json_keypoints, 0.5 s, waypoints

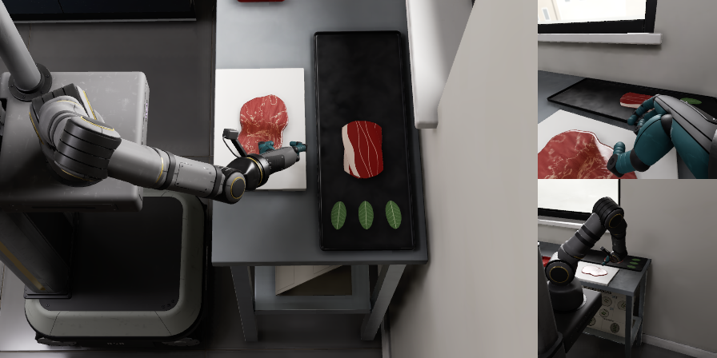R 460 25 61, 0 70 -72, 100 0 0, 19, tips 14 16 91, 14 60 92, 5 37 63. Base. Camera 465 -720 1707, -2 38 -93, 100 1 -2
{"arm": {"points": [459.7, -58.5, 147.0, 440.3, 25.2, 61.0, 479.6, 25.2, 61.1], "thumb": [14.0, 16.4, 90.7], "index": [13.8, 59.9, 91.6], "middle": [5.2, 36.6, 62.7]}, "base": [0.0, 0.0, 0.000]}

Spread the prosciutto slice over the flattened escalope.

{"arm": {"points": [609.7, -137.7, 138.0, 593.5, -53.8, 51.7, 630.6, -54.8, 51.7], "thumb": [13.8, 18.5, 90.3], "index": [14.0, 60.0, 91.5], "middle": [5.4, 36.6, 62.3]}, "base": [0.0, 0.2, 0.000]}
